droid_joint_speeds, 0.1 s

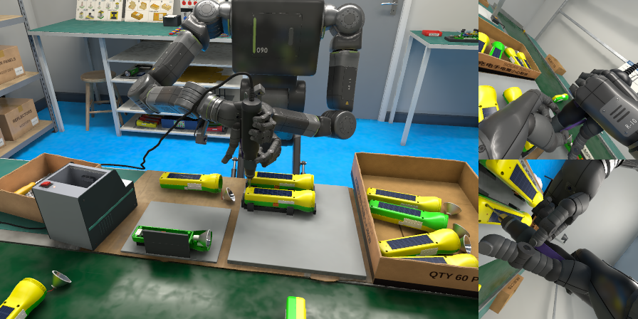R joints 48 32 -47 97 -83 33 51, 569 -9 972, 86 49 -16, -50 86 -5, 20, tips 120 -2 27, 20 36 83, 5 31 82, -14 37 82, -27 34 81. L joints 22 3 -58 101 123 73 -24, 504 -44 902, 86 -50 -13, -50 -86 4, 18, tips 16 -24 124, 16 -70 125, 6 -44 71, -10 -40 63, -21 -39 57. Torso joints 270. Camera 1252 2 1322, -86 -9 -50, -10 99 1

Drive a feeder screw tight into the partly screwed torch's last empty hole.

[-0.01, -0.01, 0.01, -0.02, 0.02, 0.01, -0.04, 0.80, 0.000, 0.000, 0.000, 0.000, 0.000, 0.000, 0.000, 0.000, 0.000, 0.000, 0.000, 0.000, 0.000, 0.000, 0.000, -0.01, 0.00, 0.00, -0.03, -0.02, -0.02, 0.04, 0.97, 0.000, 0.000, 0.000, 0.000, 0.000, 0.000, 0.000, 0.000, 0.000, 0.000, 0.000, -0.009, 0.001, -0.010, -0.008, 0.000]
